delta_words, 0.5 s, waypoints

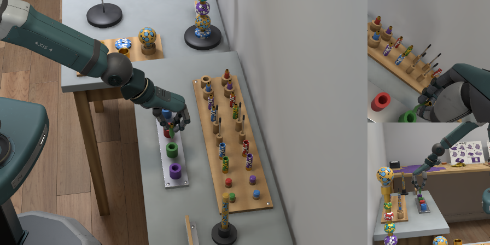R -60 1114 1036, 0 100 0, 100 0 3, 4, tips 16 37 124, 24 54 125, 7 59 125. Base. Camera 1210, -2 73 68, 100 2 0

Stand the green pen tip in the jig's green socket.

R left 1 down 17 near 10 tipnear 1 cw 1 close 4t501510497i499496498m500494497 B500500500
